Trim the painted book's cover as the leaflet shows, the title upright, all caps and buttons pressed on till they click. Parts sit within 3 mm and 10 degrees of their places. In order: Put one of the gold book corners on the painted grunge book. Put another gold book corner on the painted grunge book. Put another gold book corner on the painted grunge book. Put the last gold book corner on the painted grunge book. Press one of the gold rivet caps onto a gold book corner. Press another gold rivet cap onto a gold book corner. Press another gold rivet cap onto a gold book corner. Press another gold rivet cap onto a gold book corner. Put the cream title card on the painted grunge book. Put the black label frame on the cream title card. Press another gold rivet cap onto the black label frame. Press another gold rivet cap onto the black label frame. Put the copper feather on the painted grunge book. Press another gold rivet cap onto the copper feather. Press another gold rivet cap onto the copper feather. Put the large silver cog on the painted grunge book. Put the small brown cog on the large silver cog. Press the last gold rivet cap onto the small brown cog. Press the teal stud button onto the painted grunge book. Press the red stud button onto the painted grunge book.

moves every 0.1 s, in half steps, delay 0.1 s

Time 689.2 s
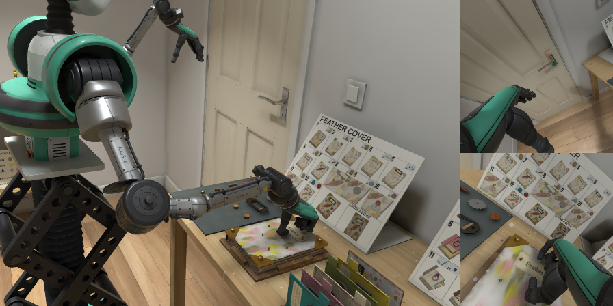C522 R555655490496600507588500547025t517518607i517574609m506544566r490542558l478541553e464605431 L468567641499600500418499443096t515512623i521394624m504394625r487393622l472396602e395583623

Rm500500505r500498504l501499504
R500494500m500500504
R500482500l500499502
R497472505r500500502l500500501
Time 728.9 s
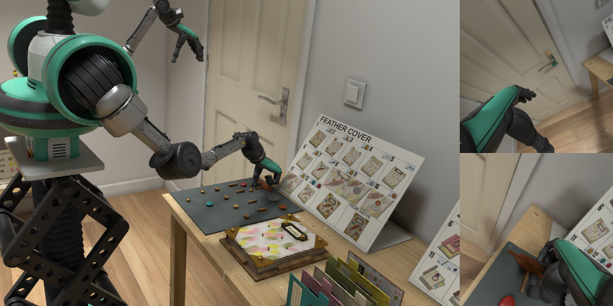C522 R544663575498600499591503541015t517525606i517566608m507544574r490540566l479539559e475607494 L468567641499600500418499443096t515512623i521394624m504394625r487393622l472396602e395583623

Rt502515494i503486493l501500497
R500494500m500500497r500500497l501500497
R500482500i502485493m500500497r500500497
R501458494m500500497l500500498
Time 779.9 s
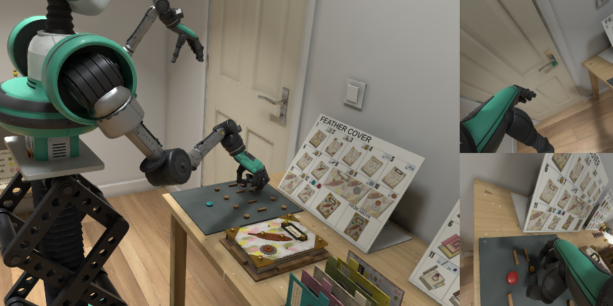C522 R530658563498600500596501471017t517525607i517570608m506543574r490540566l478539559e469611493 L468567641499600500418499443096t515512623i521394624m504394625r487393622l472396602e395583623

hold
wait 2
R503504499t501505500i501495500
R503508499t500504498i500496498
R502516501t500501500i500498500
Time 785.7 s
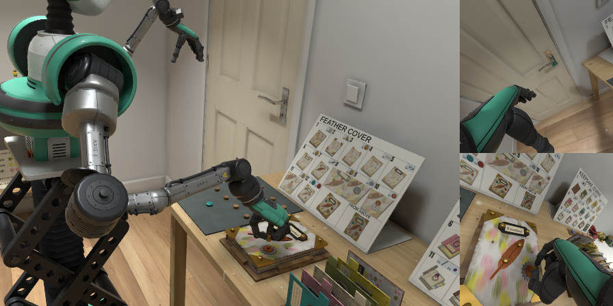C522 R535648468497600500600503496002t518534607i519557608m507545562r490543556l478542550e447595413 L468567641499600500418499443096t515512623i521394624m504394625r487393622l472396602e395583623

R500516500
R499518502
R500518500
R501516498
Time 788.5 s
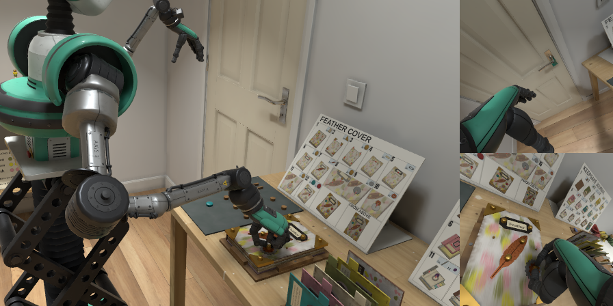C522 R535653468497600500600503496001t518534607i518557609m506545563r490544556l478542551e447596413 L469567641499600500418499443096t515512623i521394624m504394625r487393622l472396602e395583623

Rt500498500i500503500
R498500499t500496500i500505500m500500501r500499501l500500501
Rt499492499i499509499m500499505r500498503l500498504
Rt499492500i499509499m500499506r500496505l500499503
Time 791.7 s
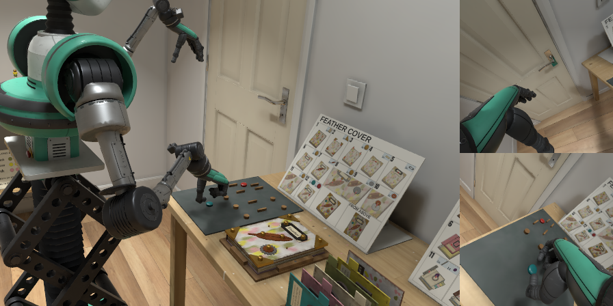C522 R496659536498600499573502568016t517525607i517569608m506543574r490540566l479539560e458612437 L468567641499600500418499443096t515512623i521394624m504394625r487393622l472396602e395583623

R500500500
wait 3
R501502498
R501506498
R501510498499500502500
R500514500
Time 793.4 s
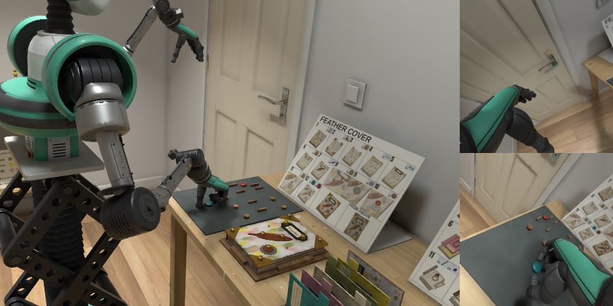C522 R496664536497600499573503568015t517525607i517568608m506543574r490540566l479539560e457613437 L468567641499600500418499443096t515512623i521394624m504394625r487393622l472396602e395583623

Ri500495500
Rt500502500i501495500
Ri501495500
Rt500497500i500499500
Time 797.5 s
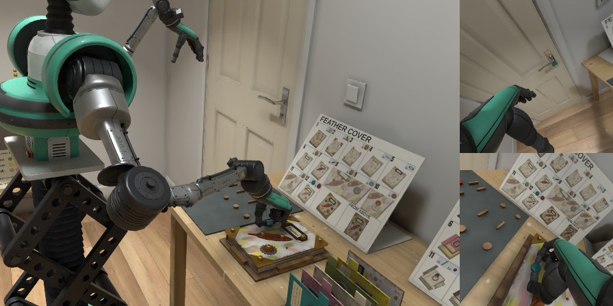C522 R539655495497600499588503547007t519531607i520562609m507544563r490543556l478542551e464594420 L468567641499600500418499443096t515512623i521394624m504394625r487393622l472396602e395583623

R500508500
R500510500
R498512499t502516492m500501500
R498514499
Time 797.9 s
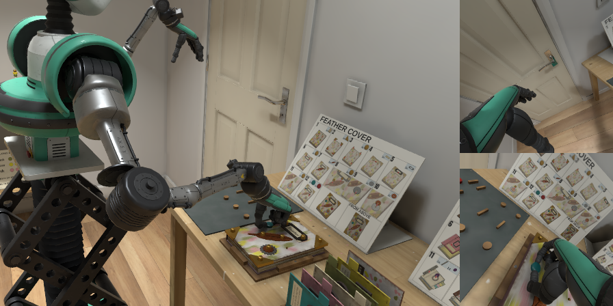C522 R539656495497600499588503547007t519531606i520562608m507544563r490543556l478542551e464595420 L468567641499600500418499443096t515512623i521394624m504394625r487393622l472396602e395583623

hold
hold
R500508500
R498502499
R498496499
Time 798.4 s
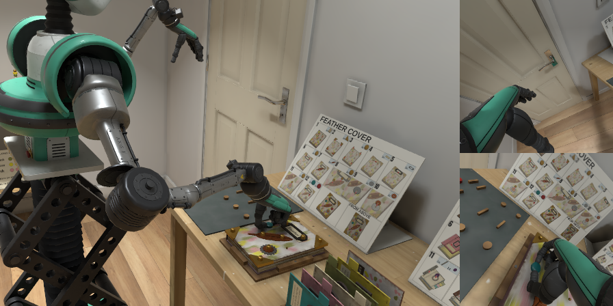C522 R539656495497600499588503547008t519531607i520562608m507545563r490543556l478542551e464595420 L468567641499600500418499443096t515512623i521394624m504394625r487393622l472396602e395583623

R500492500
hold
R498492499
hold
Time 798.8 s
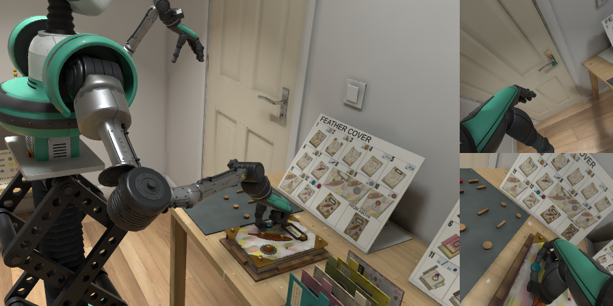C522 R539655495497600499588504547008t519531607i520562609m507545563r490543556l478542551e464594420 L469567641499600500418499443096t515512623i521394624m504394625r487393622l472396602e395583623

hold
Rt502512494i501486491
Rt501504498i500495497
R500494500t500499500i500501500
hold
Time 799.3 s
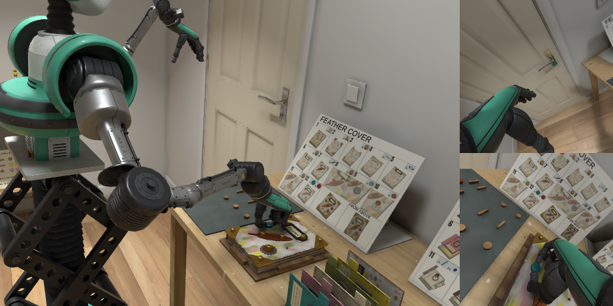C522 R539655495497600499588504547008t519531607i518562609m507545563r490543556l478542551e464594420 L469567641499600500418499443096t515512623i521394624m504394625r487393622l472396602e395583623

Rt500498500i501503500
R498500499t499497500i500504500m500500501
Rt499494500i499507500m500499505r500499502l500499501
Rt498496500i498505499m500499506r500498506l501498505
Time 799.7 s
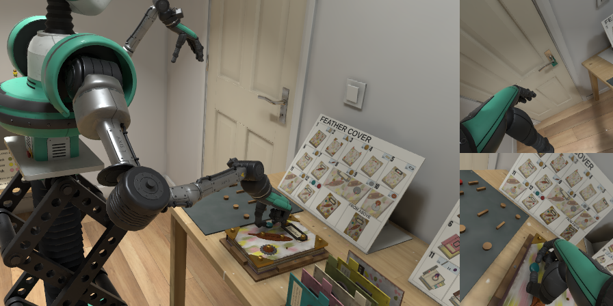C522 R539654495497600499588503547012t519528607i519565609m507545563r490543556l478542551e464594419 L468567641499600500418499443096t515512623i521394624m504394625r487393622l472396602e395583623

Rt499498499m500500506r500498505l500498504
Rm500500506r500497505l501499506
Ri499500500m500499505r500498503
Rr500499503l501500504
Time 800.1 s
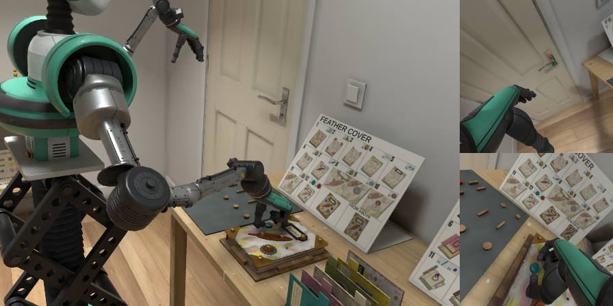C522 R539654495497600499588503547017t517525606i518569608m507544571r490540562l478539556e464594419 L468567641499600500418499443096t515512623i521394624m504394625r487393622l472396602e395583623

R500498500m500499502l500500502
R500488500r500500502
R499480502r500501501l500500501
R499484506r500501501
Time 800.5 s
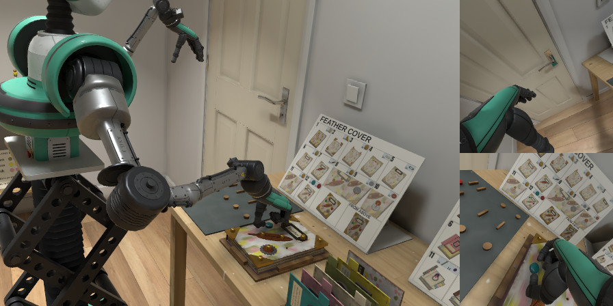C522 R539653495497600499588503547016t517525606i517569608m507543574r490539565l478539559e464593419 L468567641499600500418499443096t515512623i521394624m504394625r487393622l472396602e395583623

R496490516r500501501
R492496538502496501500
R487498565502494501500
R483500592500492500500
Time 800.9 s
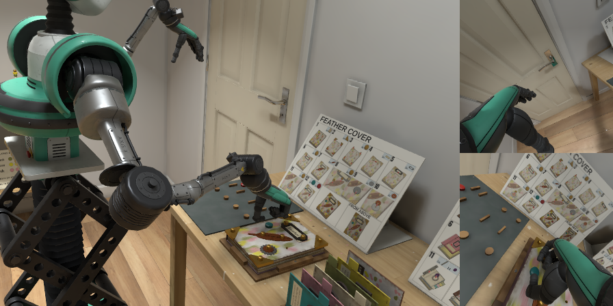C522 R538651501497600499587503549016t517525606i517569608m507543574r490540566l479539560e466596423 L468567641499600500418499443096t515512623i521394624m504394625r487393622l472396602e395583623

R479500613500490500500
R475500624501488498500
R475500629501486498500
R475500629501486498500
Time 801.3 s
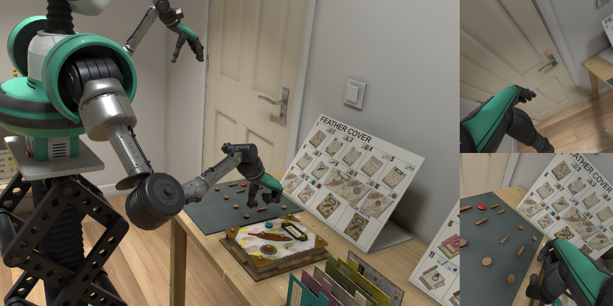C522 R534652524497600499583503555016t517525606i517569608m507543574r490540566l479539560e472606440 L468567641499600500418499443096t515512623i521394624m504394625r487393622l472396602e395583623

R476498627502488501500
R475498626502488501500
R475500626501488498500
R475502620501488498500
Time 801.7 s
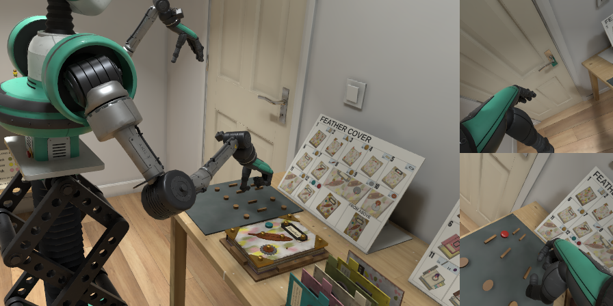C522 R530651548497600499579503562016t517525606i517569608m507543574r490540566l479539560e474610457 L468567641499600500418499443096t515512623i521394624m504394625r487393622l472396602e395583623

R479506608501490498500
R484520581503492499500
R488532555
R495534527501498498500
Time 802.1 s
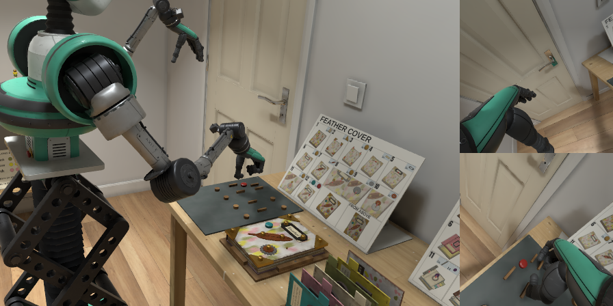C522 R525653570497600499573503568016t517525606i517569608m507543574r490540566l479539560e476611476 L468567641499600500418499443096t515512623i521394624m504394625r487393622l472396602e395583623

R498524508
R498512499
R499506497502500501500
hold
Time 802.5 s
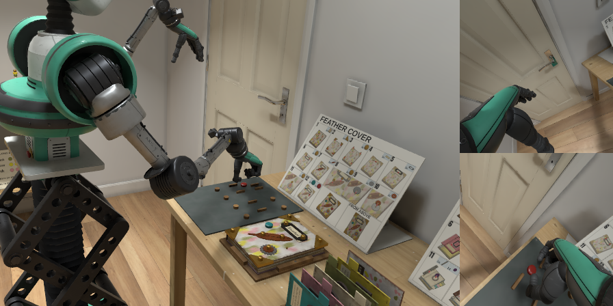C522 R525658574498600499573502569016t517525606i517569608m507543574r490540566l479539560e474612479 L468567641499600500418499443096t515512623i521394624m504394625r487393622l472396602e395583623

hold
hold
R501502498
R501504498
R501510498
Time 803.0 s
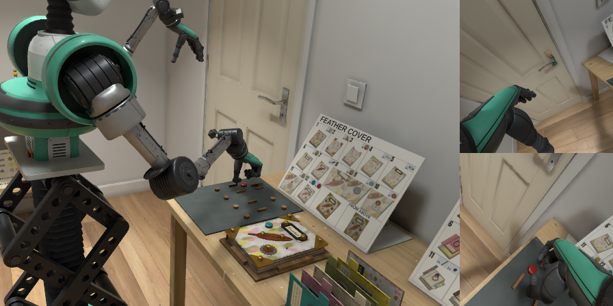C522 R525659574498600499573502569016t517525606i517569608m507543574r490540566l479539560e474612478 L468567641499600500418499443096t515512623i521394624m504394625r487393622l472396602e395583623

R500514500
R498518499
R500518500
R500514500
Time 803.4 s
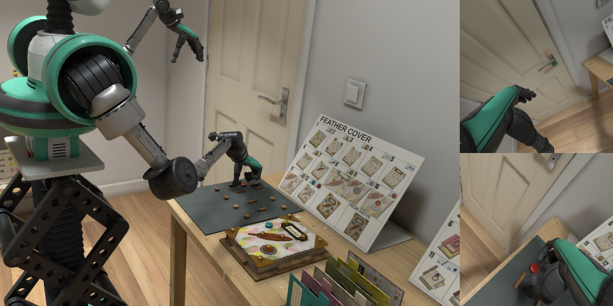C522 R525662573498600499573502569016t517525606i517569608m507543574r490540566l479539560e474612479 L468567641499600500418499443096t515512623i521394624m504394625r487393622l472396602e395583623

R500506500
R500502500
hold
hold
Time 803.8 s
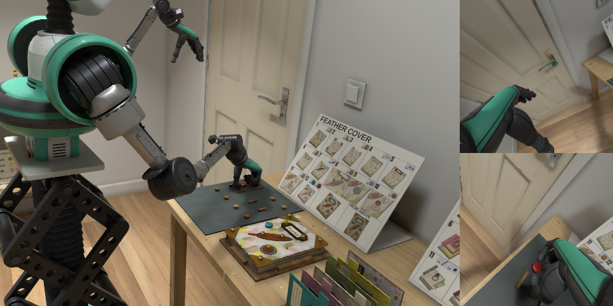C522 R525664574498600499573502569016t517525606i517569608m507543574r490540566l479539560e473612479 L468567641499600500418499443096t515512623i521394624m504394625r487393622l472396602e395583623

hold
Rt500505500i501495500
hold
Ri501495500
Ri500495500
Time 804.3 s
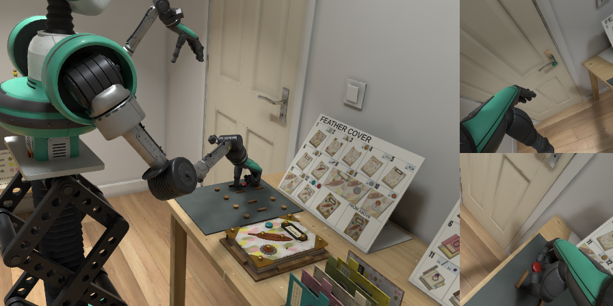C522 R525663574498600499573502569009t517529606i518564608m507543574r490540566l479539560e473612479 L468567641499600500418499443096t515512623i521394624m504394625r487393622l472396602e395583623

Rt500501500i500495500
Rt500497500i500499500
Rt500504498i501495497m500500499r500500499l500500499
Rt501511494i502489493m500500497r500500497l501500497
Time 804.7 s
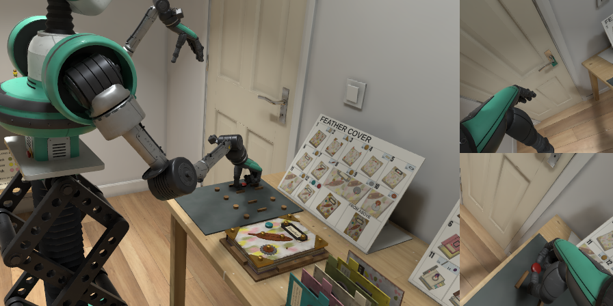C522 R525663574498600499573502569009t517528606i518562608m507543574r490540566l479539560e473612479 L468567641499600500418499443096t515512623i521394624m504394625r487393622l472396602e395583623

Rt502516492i503486491
Ri503486492m500500497r500500497
R498492499t501517492i503483491m500500497r500500497l501500498
R498480499m500500497l500500498
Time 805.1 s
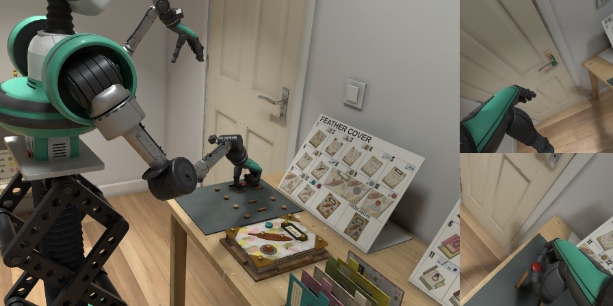C522 R525663573498600499573502569007t518530606i520562608m507543570r490540562l479539557e473612479 L468567641499600500418499443096t515512623i521394624m504394625r487393622l472396602e395583623

R501460494m500500497r500500497l500500498
R505440482500498500500m500500497r500500497l500500498
R509434460500494500500
R515446434499490502500t502516491m500500497r500501498l500501498
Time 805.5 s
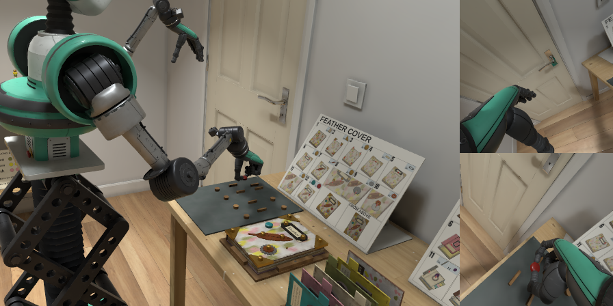C522 R526652570498600500572502570006t518531607i523561609m507543566r490540559l479539554e476611474 L468567641499600500418499443096t515512623i521394624m504394625r487393622l472396602e395583623

R522468408499486502500
R525486387500482500500e513480394
R528496378500482500500i499483489m500501498r499501498l500501498e508472386
R530500374499482502500
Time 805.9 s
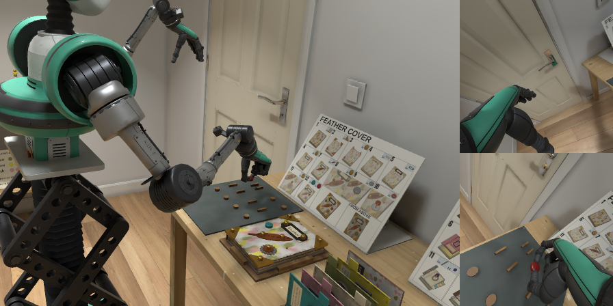C522 R530648548498600499563502577006t518531607i521562609m507544564r490541557l478541552e478607454 L468567641499600500418499443096t515512623i521394624m504394625r487393622l472396602e395583623

R529500376499482502500
R529500376499480502500m500501499r500502499
R529500376500480500500
R532500375500482500500
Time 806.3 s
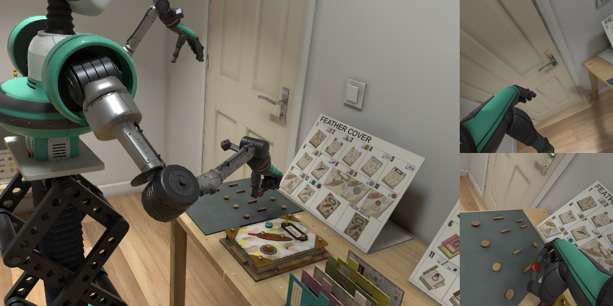C522 R536648522498600499552502585007t519531607i518562609m507545562r490543556l478541551e476597433 L468567641499600500418499443096t515512623i521394624m504394625r487393622l472396602e395583623

R531500377499482502500
R531500377499482502500
R529500376497482501500
R529500376498482499500
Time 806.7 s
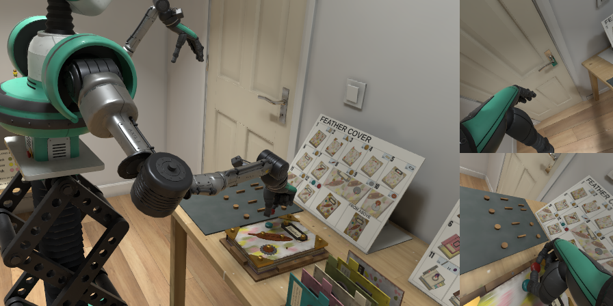C522 R541648500497600499542502591007t519531607i518562609m507545562r490543556l478541551e474588422 L468567641499600500418499443096t515512623i521394624m504394625r487393622l472396602e395583623

R527500384500482500500
R525500396499484502500
R522502417499488502500
R513506444499492502500
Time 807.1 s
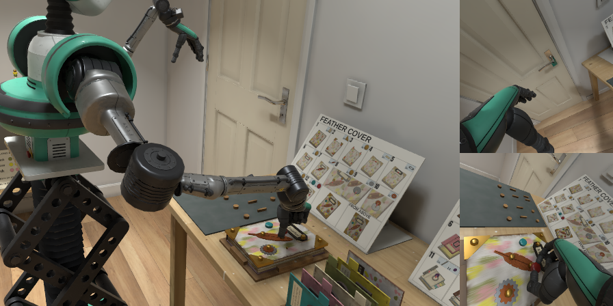C522 R547648475498600499530502595007t519531607i518562609m507545562r490543556l478541551e471581415 L468567641499600500418499443096t515512623i521394624m504394625r487393622l472396602e395583623

R507512468
R502516487497498501500
R499514497
hold
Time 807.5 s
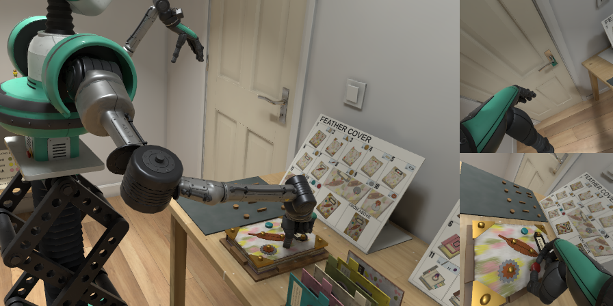C522 R547651471497600498528503596007t519531607i518562609m507545562r490543556l478541551e471582416 L468567641499600500418499443096t515512623i521394624m504394625r487393622l472396602e395583623

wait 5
R500500500
hold
hold
R502500501
R504504500501500498500
R503508499
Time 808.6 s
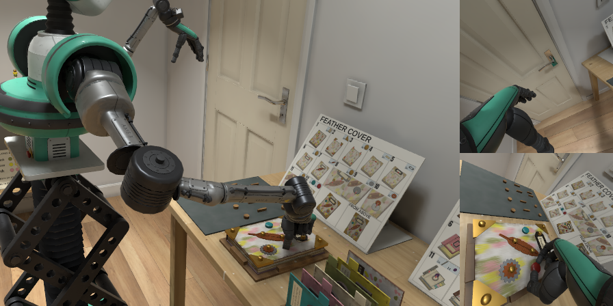C522 R548651471497600498528503596007t519531607i518562609m507545562r490543556l478541551e471583416 L468567641499600500418499443096t515512623i521394624m504394625r487393622l472396602e395583623

R500512500
R500512500
R500510500t500516491
R500508500
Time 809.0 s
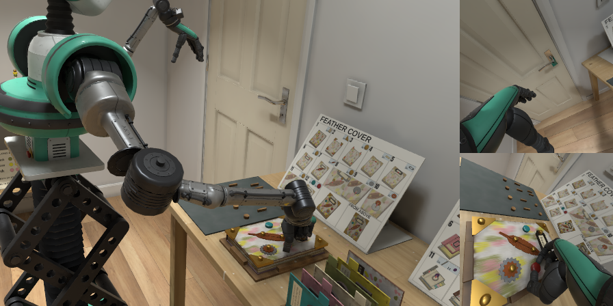C522 R548654471497600498528502596007t519531607i518562609m507545562r490543556l478541551e471584417 L468567641499600500418499443096t515512623i521394624m504394625r487393622l472396602e395583623

R500506500
R500510500
R500514500
R500516500
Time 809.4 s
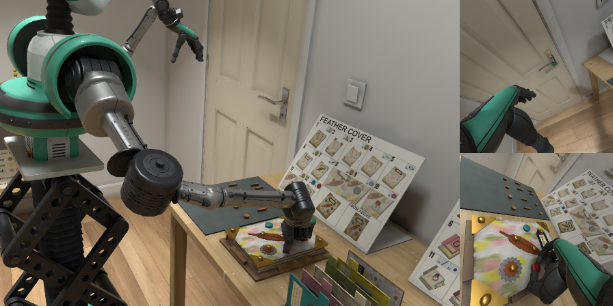C522 R548655471498600499528502596008t519530607i518562608m507545562r490543556l478541551e471585417 L468567641499600500418499443096t515512623i521394624m504394625r487393622l472396602e395583623

R503516499
R501514498
R501516498
hold
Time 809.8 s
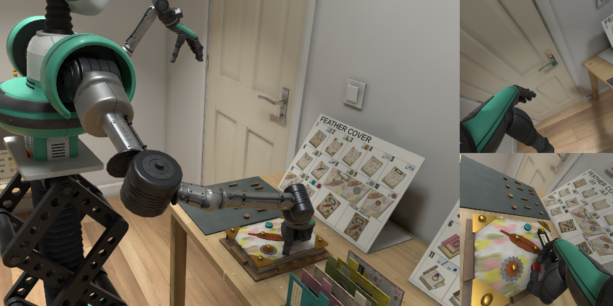C522 R548655471498600499528502596008t519530606i518562608m507545562r490543556l478541551e471585418 L468567641499600500418499443096t515512623i521394624m504394625r487393622l472396602e395583623

hold
R503510499
R503504499
R502498501
R502492501
hold
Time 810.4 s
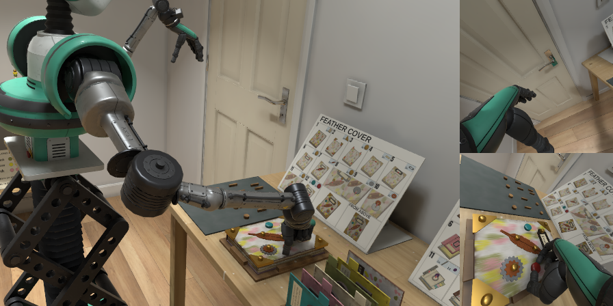C522 R548655471498600498528502596008t519530607i518562608m507545562r490543556l478541551e471585417 L468567641499600500418499443096t515512623i521394624m504394625r487393622l472396602e395583623

R502492501
hold
hold
Rt499509496i502491495
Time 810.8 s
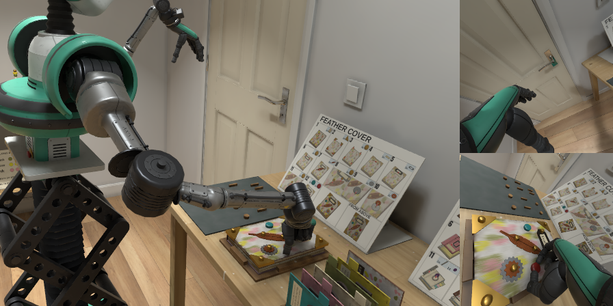C522 R548655471497600498528502596008t519530607i518561609m507545562r490543556l478541551e471585417 L469567641499600500418499443096t515512623i521394624m504394625r487393622l472396602e395583623

Rt500499500i500499500
Ri500501500
Rt500498500i500502500
Rt500497500i500504500
